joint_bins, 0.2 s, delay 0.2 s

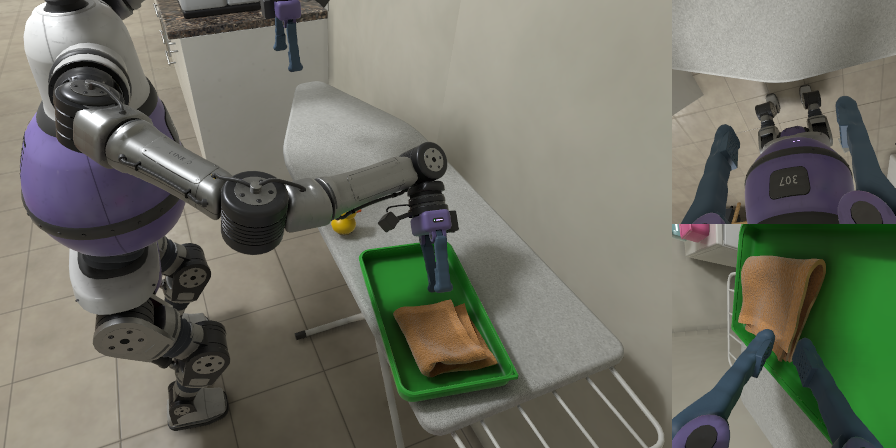R joints 72 54 -78 69 -144 105 22, 534 -609 934, -15 -75 -65, 13 64 -76, 22. L joints 112 1 -87 77 -69 98 -102, 441 -60 1132, 0 0 -100, 0 -100 0, 100. Torso joints 229. Camera 176 -1045 1563, 26 69 -68, 93 -36 0

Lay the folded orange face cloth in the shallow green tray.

128 128 127 128 128 127 128 55 128 128 128 128 128 128 128 255 128
